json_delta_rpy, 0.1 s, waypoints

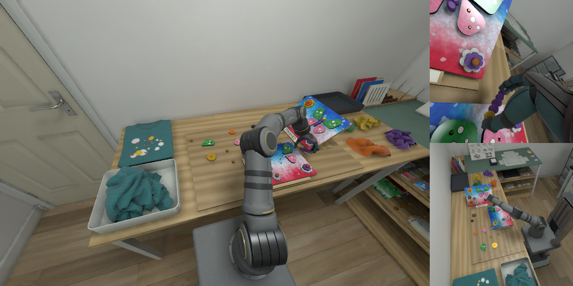R 375 -417 79, 0 0 -100, -61 -79 0, 62, tips 13 3 105, 18 77 105, 3 78 105. Base. Camera 18 138 622, 67 -17 -72, -25 -97 0

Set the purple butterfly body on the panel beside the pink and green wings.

{"arm": {"position": {"x": 8.7, "y": 41.1, "z": -5.1}, "rotation": {"roll": 0.0, "pitch": -0.1, "yaw": -27.1}, "grip": 0.59, "thumb": {"thumb_x": 0.6, "thumb_y": 10.5, "thumb_z": 0.2}, "index": {"index_x": -0.8, "index_y": -7.4, "index_z": 0.0}, "middle": {"middle_x": 0.4, "middle_y": -3.2, "middle_z": 0.3}}, "base": {"forward": 0.9, "left": 0.9, "turn_left": 0.0}}
